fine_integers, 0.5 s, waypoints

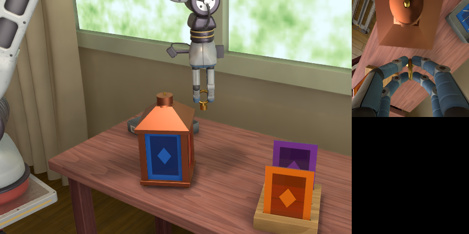R 775 -295 239, 1 0 -100, 73 69 1, 4, tips 18 -10 146, 18 10 147, -18 10 147, -18 -9 147. Base. Camera -28 -1025 658, 63 66 -40, 71 -70 -4
77547,-29536,23887,12434,28810,72,393,1843,-1014,14649,1842,979,14677,-1842,998,14698,-1842,-932,14680,0,0,0

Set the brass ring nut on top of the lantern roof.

74560,-25102,29627,-2355,31303,13,52,1842,-701,14534,1842,535,14492,-1842,427,14487,-1842,-398,14455,-1,-2,0
